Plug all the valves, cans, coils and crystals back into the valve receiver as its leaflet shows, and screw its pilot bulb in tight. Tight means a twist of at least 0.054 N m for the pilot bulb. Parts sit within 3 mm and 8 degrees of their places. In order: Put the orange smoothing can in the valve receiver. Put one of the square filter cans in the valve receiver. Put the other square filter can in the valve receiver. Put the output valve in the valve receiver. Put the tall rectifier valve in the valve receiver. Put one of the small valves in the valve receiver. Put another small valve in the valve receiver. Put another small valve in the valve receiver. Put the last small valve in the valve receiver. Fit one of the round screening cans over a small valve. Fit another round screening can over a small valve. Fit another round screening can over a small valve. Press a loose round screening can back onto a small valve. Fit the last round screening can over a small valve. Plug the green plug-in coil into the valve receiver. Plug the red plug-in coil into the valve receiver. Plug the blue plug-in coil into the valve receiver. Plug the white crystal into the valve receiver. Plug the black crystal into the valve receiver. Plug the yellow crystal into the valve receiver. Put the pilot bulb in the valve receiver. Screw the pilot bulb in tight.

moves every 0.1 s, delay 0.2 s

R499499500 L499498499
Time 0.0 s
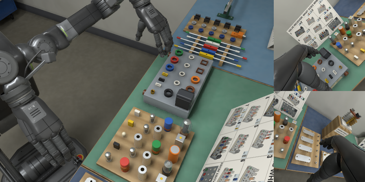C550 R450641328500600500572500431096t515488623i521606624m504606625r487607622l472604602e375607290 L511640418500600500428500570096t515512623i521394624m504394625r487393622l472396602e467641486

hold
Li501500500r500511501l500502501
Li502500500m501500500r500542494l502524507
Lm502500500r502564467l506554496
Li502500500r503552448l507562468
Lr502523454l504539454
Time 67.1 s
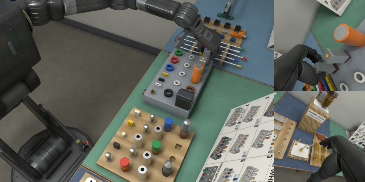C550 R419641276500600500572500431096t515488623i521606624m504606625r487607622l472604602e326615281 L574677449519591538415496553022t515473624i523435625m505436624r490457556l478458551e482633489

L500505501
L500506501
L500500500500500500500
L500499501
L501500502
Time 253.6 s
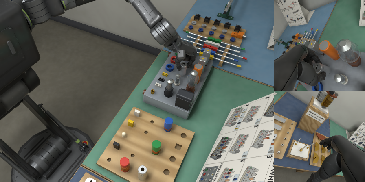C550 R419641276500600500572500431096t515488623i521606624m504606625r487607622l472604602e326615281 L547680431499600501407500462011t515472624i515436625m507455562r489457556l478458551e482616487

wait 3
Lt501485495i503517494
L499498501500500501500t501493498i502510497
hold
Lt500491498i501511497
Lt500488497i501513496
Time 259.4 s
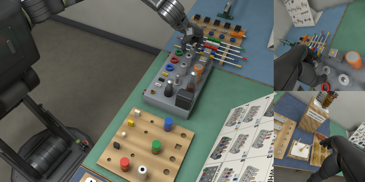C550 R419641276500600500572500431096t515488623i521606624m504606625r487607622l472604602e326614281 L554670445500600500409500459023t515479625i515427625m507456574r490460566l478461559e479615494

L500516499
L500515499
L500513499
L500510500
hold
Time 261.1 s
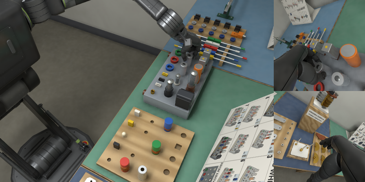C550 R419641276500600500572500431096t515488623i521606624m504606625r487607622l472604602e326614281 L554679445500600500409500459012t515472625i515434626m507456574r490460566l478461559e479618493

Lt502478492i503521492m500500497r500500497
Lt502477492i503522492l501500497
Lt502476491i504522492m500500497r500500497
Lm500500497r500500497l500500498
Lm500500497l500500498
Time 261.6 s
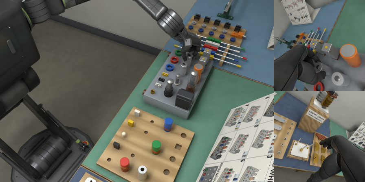C550 R419641276500600500572500431096t515488623i521606624m504606625r487607622l472604602e326614281 L554679445500600500409500459010t515470624i515435625m507456571r490460563l479461556e479618493

Lt503477492m500500497r500500497l500499498
hold
L499498500i503523492m500500497r500499497l500499498
L499496500
L499494500m500500497r500499498l500499498
L499493500
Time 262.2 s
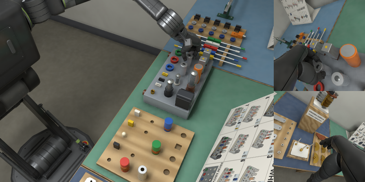C550 R419641276500600500572500431096t515488623i521606624m504606625r487607622l472604602e326614281 L554679445500600500409500460010t515470624i516435625m507456566r490460558l479459553e479618493

L499493500
L499493500m500499499r500499499
L499494500
hold
hold
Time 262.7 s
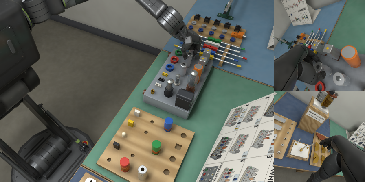C550 R419641276500600500572500431096t515488623i521606624m504606625r487607622l472604602e326614281 L554676444500600500409500459010t515470624i515435625m507455563r490459557l478458551e479617494

Lr500499499
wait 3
L499501500
L500502500
L500502500
L500502500
L499502500
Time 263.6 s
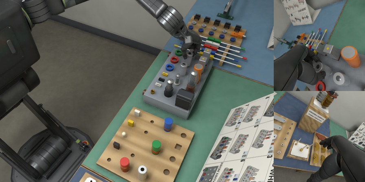C550 R419641276500600500572500431096t515488623i521606624m504606625r487607622l472604602e326614281 L554677444500600500409500460010t515470624i515435625m507455563r490457556l478458551e479617493

L499502500
L499502501
L499502501
L499503501
L500502500
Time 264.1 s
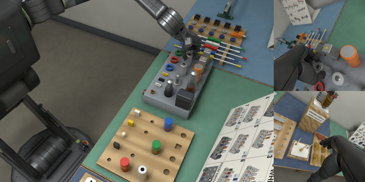C550 R419641276500600500572500431096t515488623i521606624m504606625r487607622l472604602e326614281 L554678444500600500409500460010t515470624i515435625m507455563r490457556l478458551e479618493

L500502500t504477492
L500502500
L499502500
L499502500
L499503500
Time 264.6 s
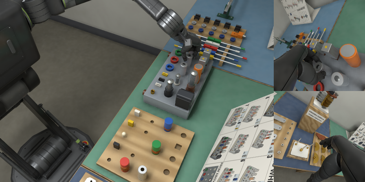C550 R419641276500600500572500431096t515488623i521606624m504606625r487607622l472604602e326614281 L554680445500600500409500459010t516470624i515436625m507455563r490457556l478458551e479618493

L499504500
L499505500
L499506500
L500499500
hold
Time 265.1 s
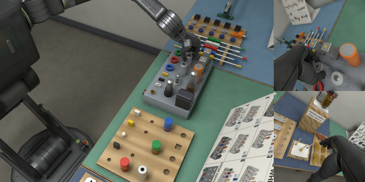C550 R419641276500600500572500431096t515488623i521606624m504606625r487607622l472604602e326614281 L554680445501600500409501459010t515470624i515436625m507455563r490457556l478458551e479618493

hold
L500500500
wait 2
L500499500
hold
L500498500
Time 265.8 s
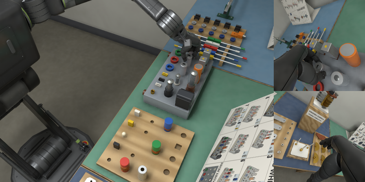C550 R419641276500600500572500431096t515488623i521606624m504606625r487607622l472604602e326614281 L554680445500600500409500460010t516470624i515436625m507455563r490457556l478458551e479618493

L500497500
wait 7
L499499500
hold
hold
hold
Lt502485496i502514496
Lt500497499i500502499
Lt500501500i500499500
Lt500501500i500499500
Lt500502500i500498500
Lt500502500i500498500
Lt500507500i500493500m500501503r500501502l500501502
Lm500501506r500501504l501503503
Lr500503505l500502505
Lm499500506r500501506l500501503
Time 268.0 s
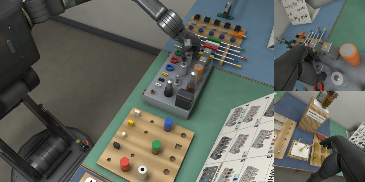C550 R419641276500600500572500431096t515488623i521606624m504606625r487607622l472604602e326614281 L554680445500600500409500460019t515477625i515430626m507456564r490458557l478459552e479618493

Lm499500506l500500502
Lr500499503l501500502
Lm500500502r500500502
Lm500500501r500500502l500500502
L500497500l500500502
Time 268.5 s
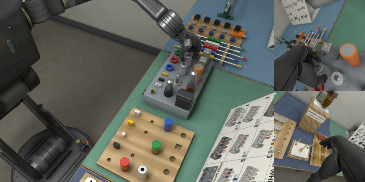C550 R419641276500600500572500431096t515488623i521606624m504606625r487607622l472604602e326614281 L554680445500600500409500460024t515480625i515426626m506456573r490459564l479461557e479618493

L500493500r500500501
L500488500
L499484501
L499480501
L499476500
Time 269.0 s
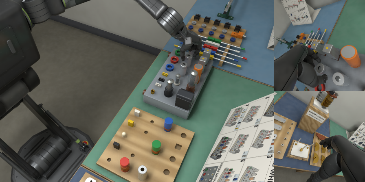C550 R419641276500600500572500431096t515488623i521606624m504606625r487607622l472604602e326614281 L554676445500600500409500459024t515480625i515426626m506456574r490460566l479461559e479618494

L499474500
L499475500
L499476500
L500480500
L500483500
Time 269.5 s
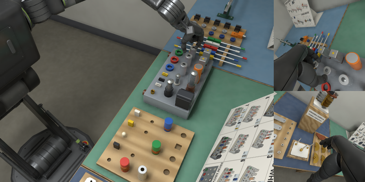C550 R419641276500600500572500431096t515488623i521606624m504606625r487607622l472604602e326614281 L554665445500600500409500459024t515480625i515426626m506456574r490460566l479461559e479615494

hold
hold
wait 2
L497499493
L493499485e503495493
L490499477
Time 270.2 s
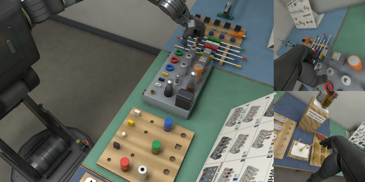C550 R419641276500600500572500431096t515488623i521606624m504606625r487607622l472604602e326614281 L554661445500600500409500459024t515480625i515426626m506456574r490460566l479461559e479614494

L487499473
L484499468
L482499464500501500500
L481498460
L480498457e509493474
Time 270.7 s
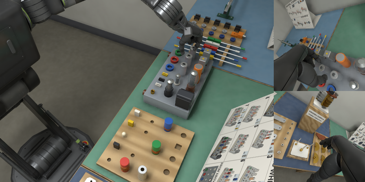C550 R419641276500600500572500431096t515488623i521606624m504606625r487607622l472604602e326614281 L548661432500600500409500460024t515480625i515426626m506456574r490460566l479461559e482612487

L481498457500501500500e509493472
L481498457e508493471
L481498456e508494467
L480500455e507495465
L480499455499501500500e506496464
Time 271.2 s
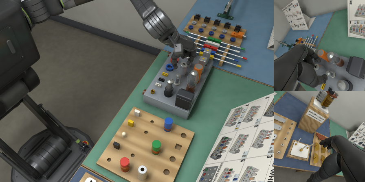C550 R419641276500600500572500431096t515488623i521606624m504606625r487607622l472604602e326614281 L539660411501600500408501461024t515480625i515426626m506456574r490460566l479461559e486609473

L480498456e504495464
L481498457500501500500
L481497455
L480498455500501500500
L480499455
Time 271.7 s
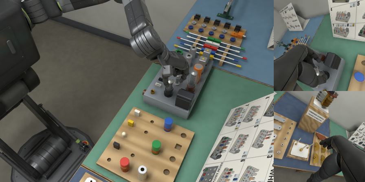C550 R419641276500600500572500431096t515488623i521606624m504606625r487607622l472604602e326614281 L530660389501600500407501462024t515480625i515426626m506456574r490460566l479461559e488607454

L481500456e495499458
L481499457499501500500e493498458
L480498457e491499459
L480498458e489501458
L480499458500501500500e486501457
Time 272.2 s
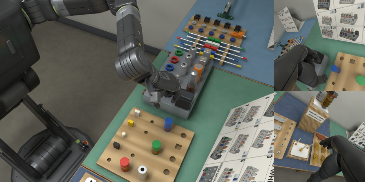C550 R419641275500600500572500431096t515488623i521606624m504606625r487607622l472604602e326615281 L521660366500600500407500463024t515480625i515426626m506456574r490460566l479461559e486607434

L481500457
L481499456
L480497456499501500500
L480499457
L481502459499501499500
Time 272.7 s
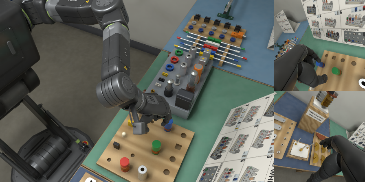C550 R419641275500600500572500431096t515488623i521606624m504606625r487607622l472604602e326615281 L511660344500600500407500464024t515480625i515426626m506456574r490460566l479461559e477609412

L484513465
L488523472
L494530485e486526480
L498531494e494527491
L500528501e499523498
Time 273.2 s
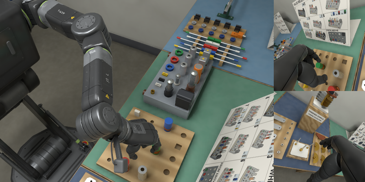C550 R419641275500600500572500431096t515488623i521606624m504606625r487607622l472604602e326614281 L504666326500600500406500465024t515480625i515426626m506456574r490460566l479461559e465617396

L500524502e500517499
L500516503
L500512503
L500505502
hold
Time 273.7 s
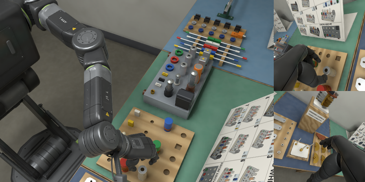C550 R419641276500600500572500431096t515488623i521606624m504606625r487607622l472604602e326615281 L504679325501600500406500465024t515480625i515426626m506456574r490460566l479461559e466624396

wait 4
L500498502
hold
hold
L499499502
hold
hold
L500503502
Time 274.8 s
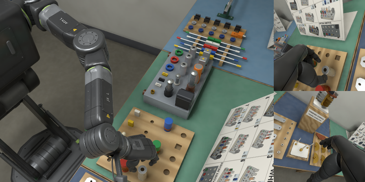C550 R419641275500600500572500431096t515488623i521606624m504606625r487607622l472604602e326614281 L504680326501600499406500465024t515480625i515426626m506456574r490460566l479461559e466625396

L500507502
L500511502
L500513501
L499515501
L499515501
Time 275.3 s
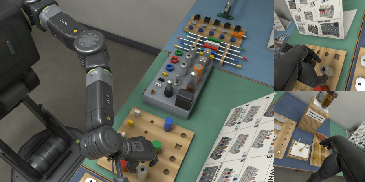C550 R419641275500600500572500431096t515488623i521606624m504606625r487607622l472604602e326614281 L504684326501600499406500465024t515480625i515426626m506456574r490460566l479461559e466627396

L500512502
L501509502e497511498
hold
hold
hold
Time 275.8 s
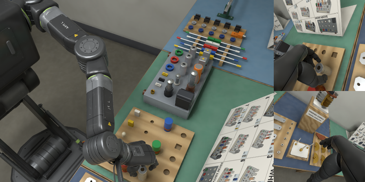C550 R419641275500600500572500431096t515488623i521606624m504606625r487607622l472604602e326614281 L504690326501600499406500465024t515480625i515426626m506456574r490460566l479461559e465632395

hold
L499499501t500494500i500506500
L499499500
Lt500494500i500506500
L499499501t500495500i500506500
Lt500495500i500506500
Lt499495500i500506500
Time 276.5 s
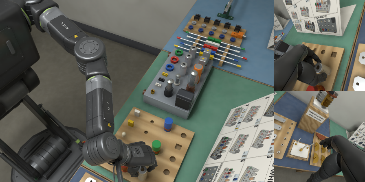C550 R419641275500600500572500431096t515488623i521606624m504606625r487607622l472604602e326614281 L504690325501600499406500465015t516474625i515432626m506456574r490460566l479461559e465632395

Lt500496499i501505499
Lt501489496i502512496m500500498r500500498l500500499
Lt502481494i503519493m500500497r500500497l501500497
Lt502479493i503520493m500500497
Lt502478493i503520493m500500497r500500497
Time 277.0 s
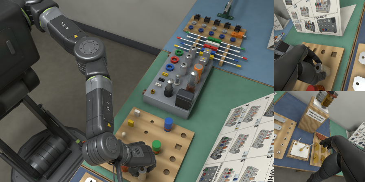C550 R419641275500600500572500431096t515488623i521606624m504606625r487607622l472604602e326614281 L504690325501600499406500465011t515472624i516436626m506456573r490460565l479461559e465632395

Li503520493m500500497r500500497l500500498
Lt502478493i502521492m500500497l500500498
Lm500500497r500500497l500500498
Lt503477492i503522492m500500497l500499498
L500497502m500500497r500499497l500499498
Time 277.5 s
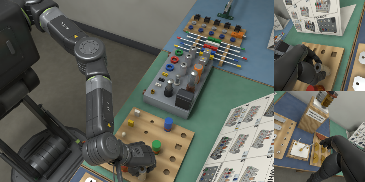C550 R419641275500600500572500431096t515488623i521606624m504606625r487607622l472604602e326614281 L504690325501600499406500465010t515471624i515437625m506456568r490460560l479461555e465632395

L499495502m500500497l500499498
L499491502
L499488501m500499498r499499498l500499499
L499484501
L499480501
